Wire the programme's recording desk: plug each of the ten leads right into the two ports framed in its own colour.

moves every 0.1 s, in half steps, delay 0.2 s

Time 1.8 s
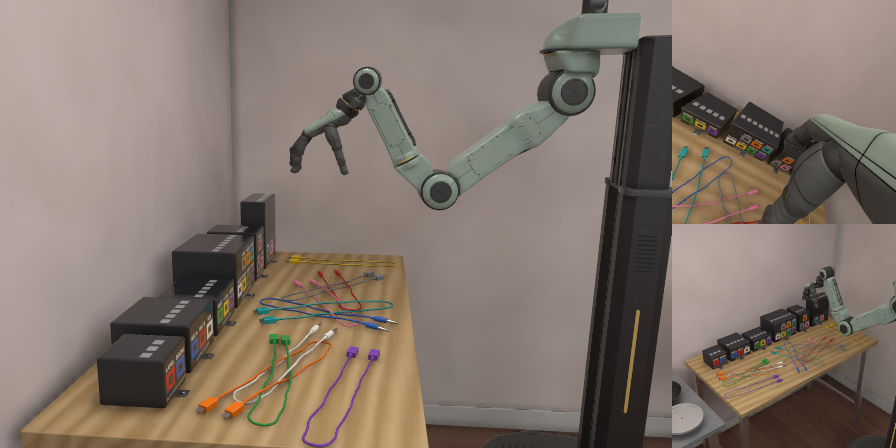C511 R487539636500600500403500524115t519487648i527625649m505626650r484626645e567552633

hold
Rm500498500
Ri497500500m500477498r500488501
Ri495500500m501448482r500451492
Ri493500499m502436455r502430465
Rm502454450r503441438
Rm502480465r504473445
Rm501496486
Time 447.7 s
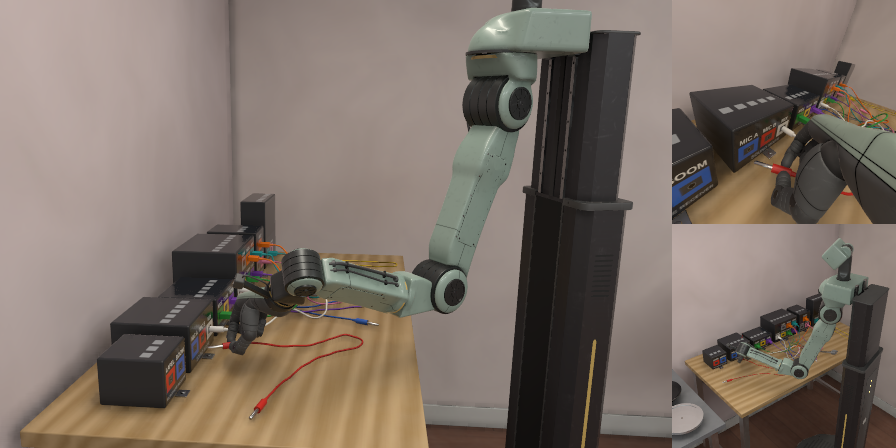C511 R447618523458591497474491596000t522541628i525567631m508554576r487551568e553591542

R506504517513530501500t501507497i501494497
R501504518514528500500t501506497
R499504518513528499500t501507497
R497504517510526499500t501506497
R494504514510522499500
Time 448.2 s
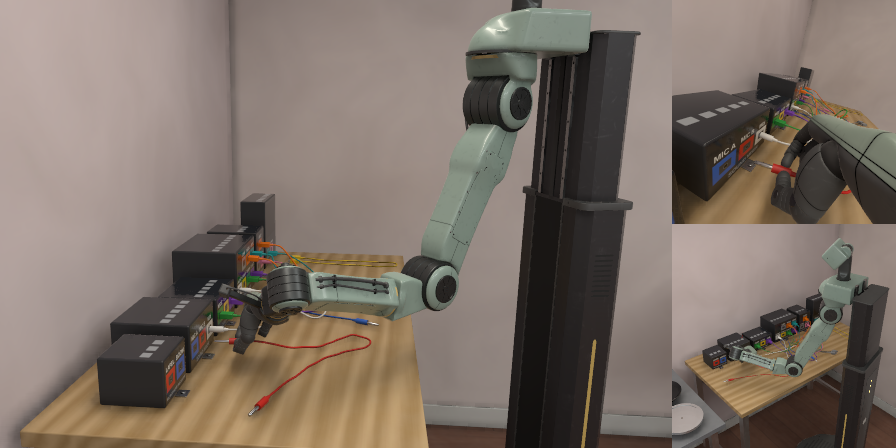C511 R449619529458589520502479598000t523541629i525567631m508554576r487551567e547587536

R492504511507516499500i500494497
R490502507504510499500
R490500504
R493500501
hold
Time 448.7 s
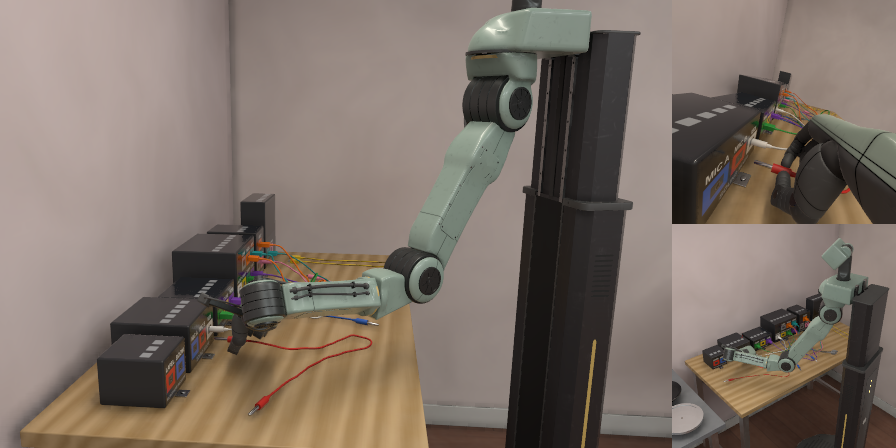C511 R448620533464587534520471594000t523541628i525567631m508554576r487551567e538581532

hold
R500500500
R499500501
R493498501500498497500
R486496500500496494500
R482498501499496496500
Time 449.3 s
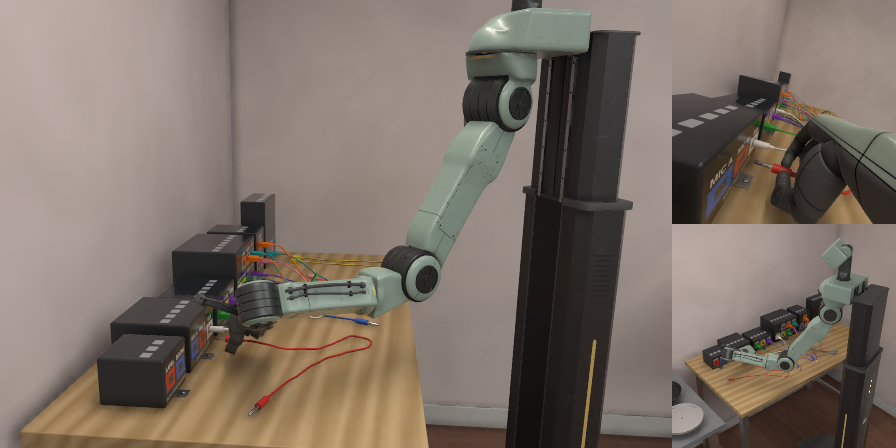C511 R447620533465587534519471594000t523541628i525567631m508554576r487551567e537581532

R482500501
R487500501
R493500501
R494500500
R494498500
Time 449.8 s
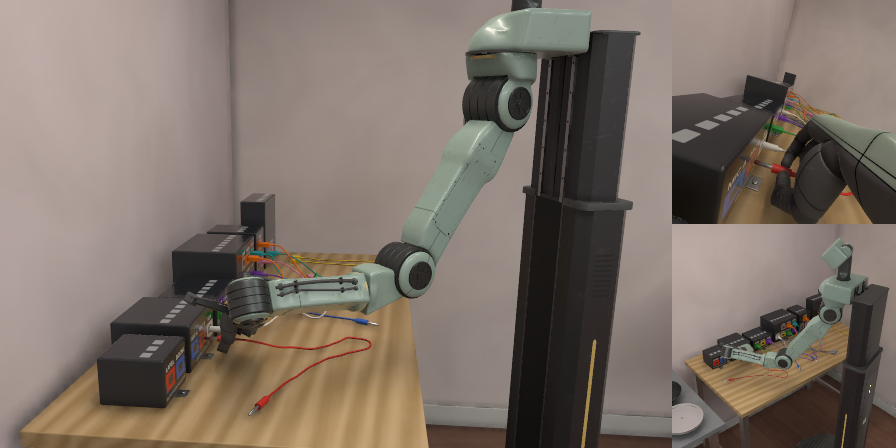C511 R443620533466588533517471594000t523541628i525567631m508554576r487551567e534579531

R493500501
R490500501
hold
hold
hold
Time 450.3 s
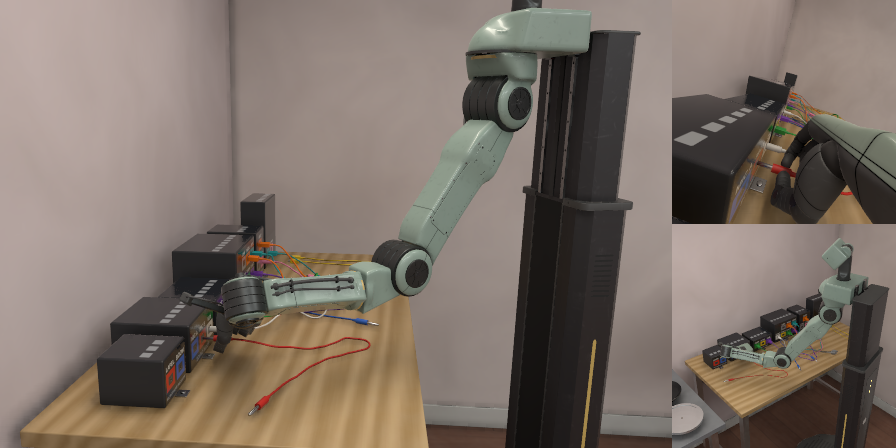C511 R441620533466588533517471594000t523541628i525566631m508554576r487551567e532578530

R492500500500502500500t501509496i502492496
R484500501500504497500t501510495i502491495
R482500501t501511495i502490495
R482500501t502513494i502488494
R480500503t503515493i502486492
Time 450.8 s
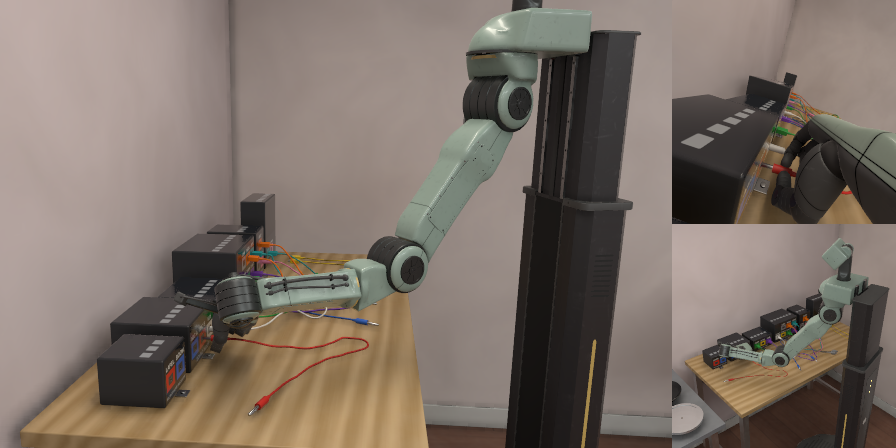C511 R438620533468588534518470594000t522542628i525566631m508554576r487551567e529575529

R480500503t503517492i502484491
R480500503t505519490i501482488
R479500501t506520489i500480486
R479500501t508521489i502479486
R480500503
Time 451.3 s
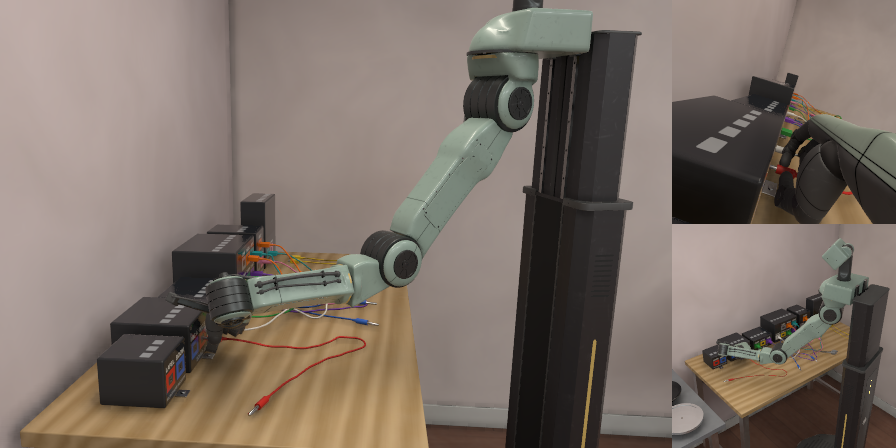C511 R436620534468588534518470594000t518543628i526566631m508554576r487551567e526572528

R484500501i504480486
R490500501
hold
R494498503
R497498503
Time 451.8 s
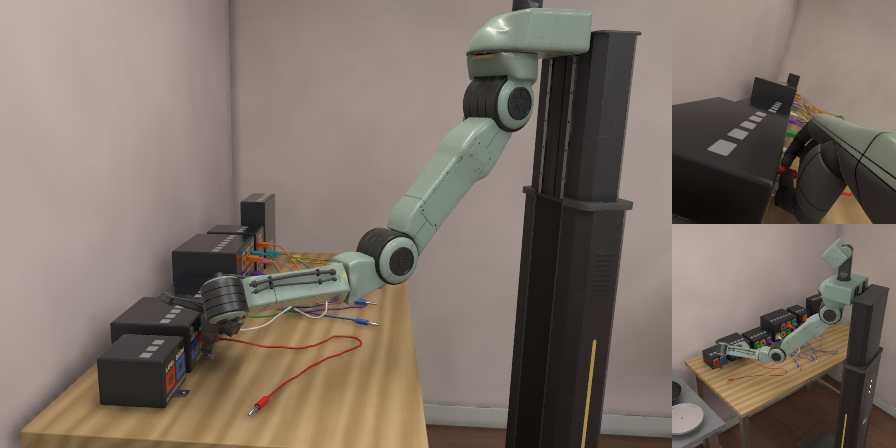C511 R433620534468588534518471594000t519543628i525566631m508554576r487551567e524571528

R501500501
R506500500
R507500501t508521488
R507500501
hold
